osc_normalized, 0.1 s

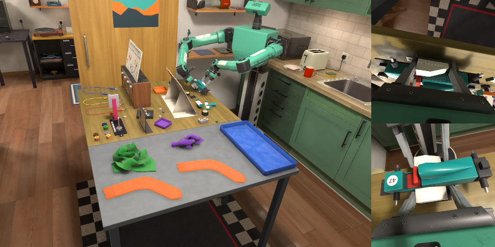R 523 -240 55, -60 25 -76, 39 92 0, 78. L 435 -203 56, 52 -20 -83, 38 92 1, 78. Base. Camera 2180 1169 954, -64 -57 -51, -69 72 6

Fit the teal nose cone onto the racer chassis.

[0.035, -0.003, 0.079, 0.000, 0.000, 0.000, -0.41, -0.022, 0.004, 0.066, 0.000, 0.002, 0.014, -0.41, 0.000, 0.000, 0.000]
